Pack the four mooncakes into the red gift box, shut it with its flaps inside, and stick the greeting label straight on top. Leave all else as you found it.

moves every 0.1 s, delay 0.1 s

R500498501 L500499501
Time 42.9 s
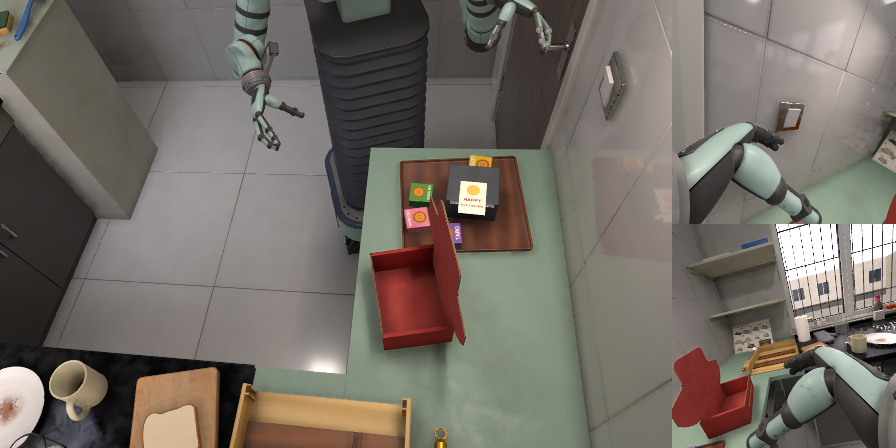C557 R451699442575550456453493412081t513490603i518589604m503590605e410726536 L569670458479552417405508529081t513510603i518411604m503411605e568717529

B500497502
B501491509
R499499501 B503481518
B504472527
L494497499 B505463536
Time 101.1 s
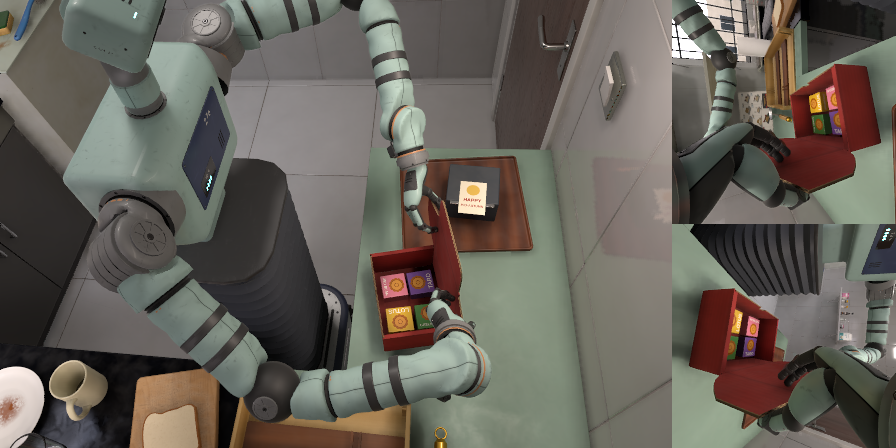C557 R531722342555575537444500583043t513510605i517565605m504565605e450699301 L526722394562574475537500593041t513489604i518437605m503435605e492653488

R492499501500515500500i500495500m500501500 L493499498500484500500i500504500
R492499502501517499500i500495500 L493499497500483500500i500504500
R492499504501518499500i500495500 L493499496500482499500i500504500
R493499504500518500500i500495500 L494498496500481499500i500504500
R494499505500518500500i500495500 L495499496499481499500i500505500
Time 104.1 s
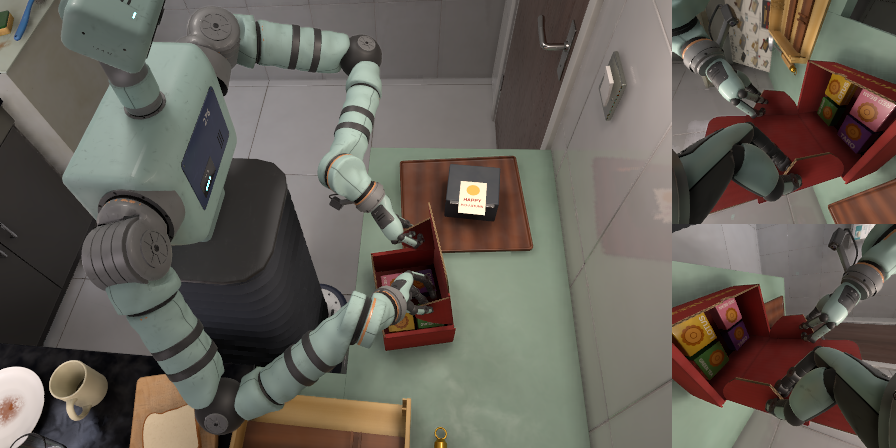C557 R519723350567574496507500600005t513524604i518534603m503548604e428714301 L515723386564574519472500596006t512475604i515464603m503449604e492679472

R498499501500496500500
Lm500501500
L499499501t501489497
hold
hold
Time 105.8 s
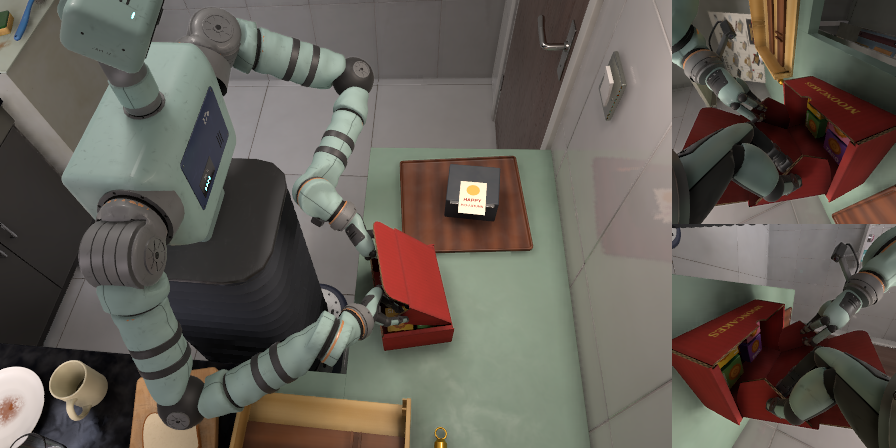C557 R506736349579561500500500600005t513525604i516536603m503548604e406722305 L502736384577561518477500597006t512476604i516465603m503450604e486693468

R492518498500497494500t500511497i500492496m500499500 L492517502501503495500
R493515499499497495500 L494515501501503496500
R495513500499498497500 L495512501500503497500
R497511501500499497500 L497511501500502497500
R497509501500500497500 L497510501500500497500
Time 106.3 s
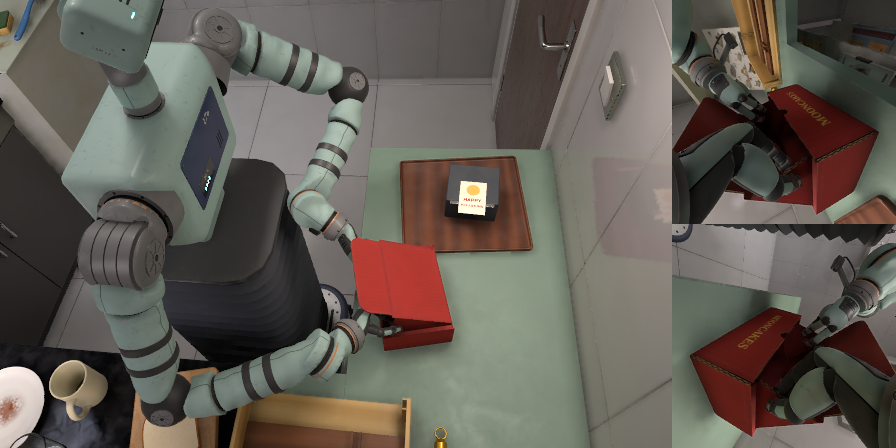C557 R504744348584554503496500600005t512525604i516535603m504547604e399723307 L499744384583554515482500598006t512476604i516465603m503450604e483697467

R498505501 L498505501
L499501500
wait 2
Rt501509498i500494497 Lt501491498i500506497
Rt501503499i500498499 Lt500497499i500502499
Rt500499500i500501500 Lt500501500i500499500
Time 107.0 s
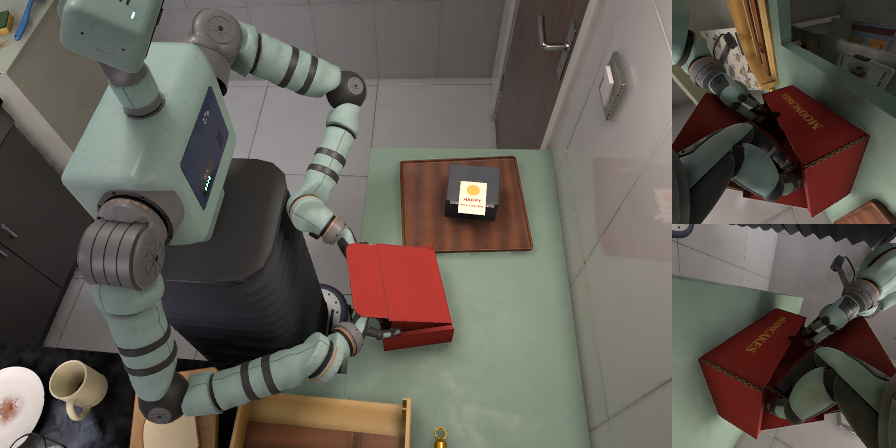C557 R503746347585553503496500600005t512525604i517536603m504547604e398723308 L499746384583553515482500598006t512476604i516464603m503450604e482699467

R499499501t500499500m500502500 Lt500501500m500498500
Rt500499500i500502501m500503500 Lt500501500i500498501m500497500
Rt500499500i500503501m500504500 Lt500501500i500497501m500496500
Rt500496500i499507501m500506501 Lt501504500i500493501m500494501
Rt501492500i499517502m500509501 Lt501507500i500484502m500492501
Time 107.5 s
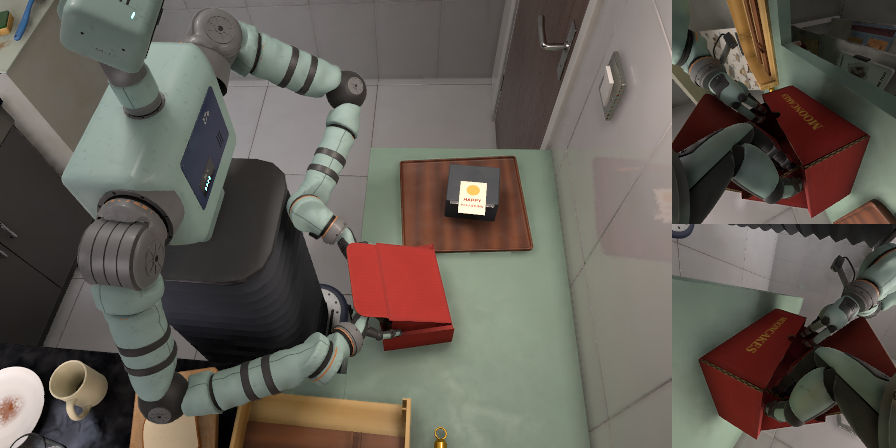C557 R503746347585553503496500600012t511520604i516538604m503550604e398723308 L499746384583553515482500598013t511480604i516462604m503447604e482699467

Ri500520502 Lt502507500i500480501m500494501
Rt502495500i501518501m500505501 Li501483501m500497501
Rt501501500i502510499 Lt501500501
Rt501504500 Lt500496500
Rt500505500m500501500 Lt500495500
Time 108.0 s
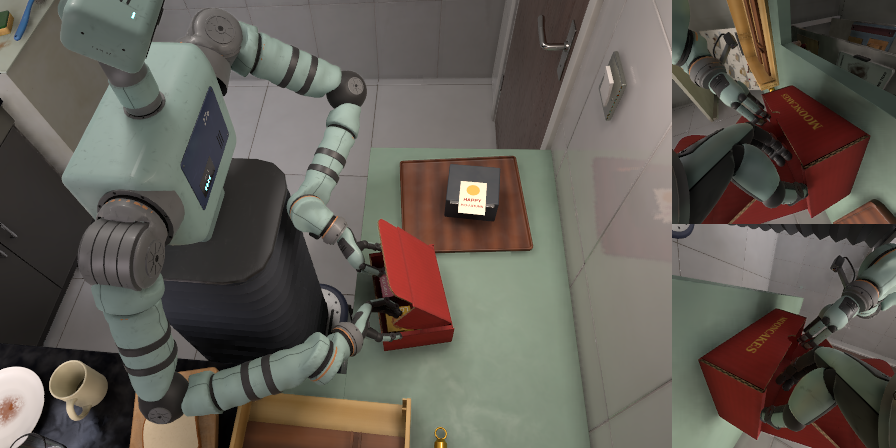C557 R503746348585553503496500600032t513514604i517558606m503559605e398723308 L499746384583553515482500598033t513486605i517441606m503440605e482698467

R497497500 L496497502t500496500e502498499
R493495498 L493495503
R491493497 L491493504
R491493497 L491493504
R491494497e493498499 L491494503
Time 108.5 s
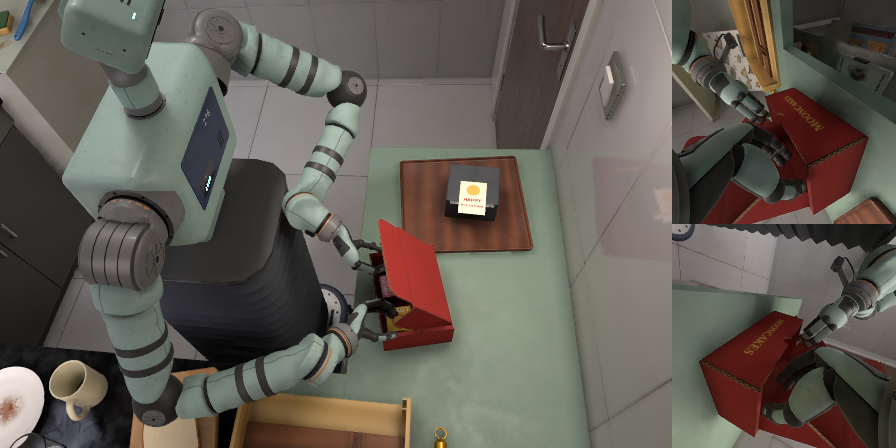C557 R501744346585553503496500600029t513519604i518559605m503560605e396722306 L496744385583553515482500598028t513481605i517441606m503441605e482699467

R492494498e493498500 L492495503
R495496499e496498499 L495496502
Re500499499 L498498502
L499499501
hold
L499498501t500498500i500503500m500502500
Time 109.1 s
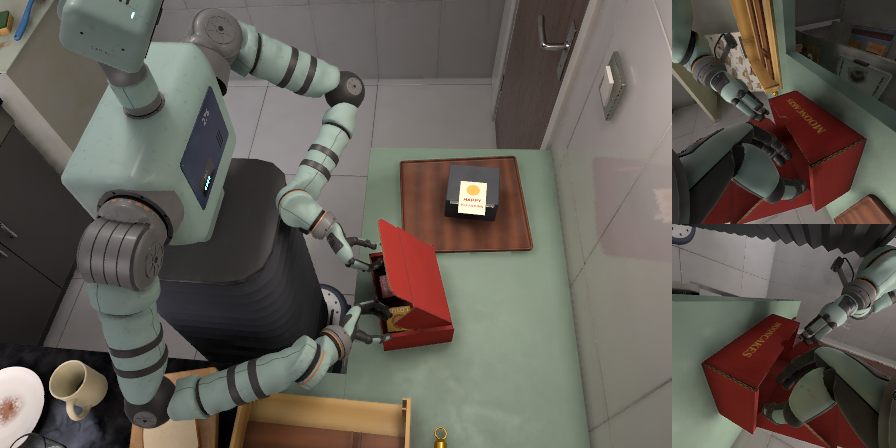C557 R498743345585553503496500600029t513519604i518559605m503560605e393721305 L494743386583553515482500598028t513481605i517441606m503441605e481700468

R499496503503500501500 L497497504500501501500i500502500m500501500
R498492505506500503500 L495497508499502504500t500494499i500505499m500502500
R496489506510501505500 L493495513497503506500t499496500i500502500m500503500
R495487508513501507500 L493493517496505508500t500496499i500504499m500502499
R495485509515501508500 L496491519495506510500t499500500i501500500m500501500
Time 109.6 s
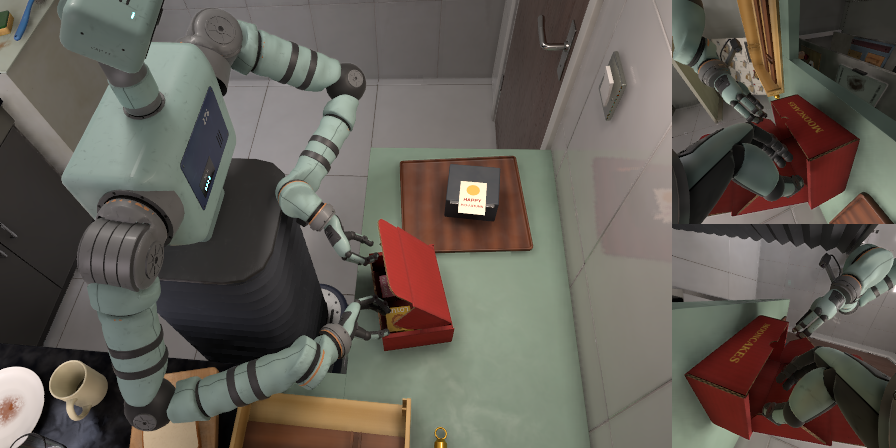C557 R497739347580559510498486599029t513519604i518559605m503560605e394720304 L491741390579560509487503599020t513477604i517445605m503444605e483696475

R495484509516502508500 L500489520495506511500t500498500i500502500m500501500
R494483509516502508500 L504487519495506511500t500493499i500504499m500502500e511465528
R493482509516501508500 L508486517495506512500t501500500i500500501m500500501
R494481510516502508500e500500500 L514485515495506512500t500502500i500498500m500501500
R494480510517502509500e500501501 L518485514495506512500t500504501
